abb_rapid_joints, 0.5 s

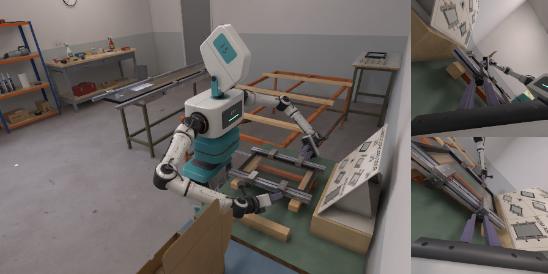R joints 63 71 -86 95 -19 46 -140, 478 -192 99, 25 91 -34, 80 0 60, 23. L joints 68 53 -106 66 10 78 -68, 480 176 96, 1 -100 0, -52 0 85, 23. Torso joints 376. Base. Camera 772 -1075 880, -53 71 -47, 81 58 -5
T_ROB_R: MoveAbsJ [62.8,71.5,-86.2,95.1,-18.6,46.2,-140.0], vmax, fine, tool0;
T_ROB_R: g_MoveTo 22.7;
T_ROB_L: MoveAbsJ [68.4,52.7,-106.2,65.9,10.5,77.7,-68.3], vmax, fine, tool0;
T_ROB_L: g_MoveTo 23.2;
Set_torso [376.1];
Set_base [0.0,0.0,0.0];

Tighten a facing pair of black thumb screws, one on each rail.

T_ROB_R: MoveAbsJ [78.2,51.9,-100.2,65.2,-19.0,79.9,-82.5], vmax, fine, tool0;
T_ROB_R: g_MoveTo 18.1;
T_ROB_L: MoveAbsJ [61.5,53.3,-93.9,65.6,2.6,77.4,-124.3], vmax, fine, tool0;
T_ROB_L: g_MoveTo 17.7;
